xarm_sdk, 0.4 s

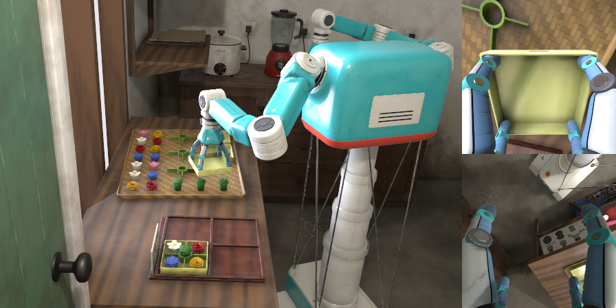R 353 21 280, 0 0 -100, 0 100 0, 126, tips 0 -73 123, 72 0 123, 0 72 123, -72 0 123. L 73 540 89, 2 0 -100, 71 -70 2, 121, tips 0 67 123, 67 0 124, 0 -67 124, -67 0 124. Base. Camera -1272 978 792, 84 -32 -43, -33 -94 5
right.set_servo_cartesian([352.7, 20.7, 280.5, -180.0, -0.1, -180.0])
right.set_gripper_position(850)
right.move_thumb(0.0, -72.6, 123.2)
right.move_index(72.4, 0.0, 123.3)
right.move_middle(0.0, 72.4, 123.3)
right.move_ring(-72.4, 0.0, 123.3)
left.set_servo_cartesian([72.8, 539.6, 89.2, 179.0, -0.8, 45.3])
left.set_gripper_position(816)
left.move_thumb(0.0, 67.3, 123.3)
left.move_index(67.3, 0.0, 123.7)
left.move_middle(0.0, -67.2, 123.7)
left.move_ring(-67.3, 0.0, 123.6)
base.move(0.0, 0.0, 0.0)

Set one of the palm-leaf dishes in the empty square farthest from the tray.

right.set_servo_cartesian([353.4, 20.6, 280.3, -180.0, -0.1, -180.0])
left.set_servo_cartesian([-12.7, 598.3, 87.8, 179.3, -0.8, 62.2])
left.set_gripper_position(847)
left.move_thumb(0.0, 71.3, 122.3)
left.move_index(72.3, 0.0, 121.8)
left.move_middle(0.0, -72.2, 121.7)
left.move_ring(-72.3, 0.0, 121.7)
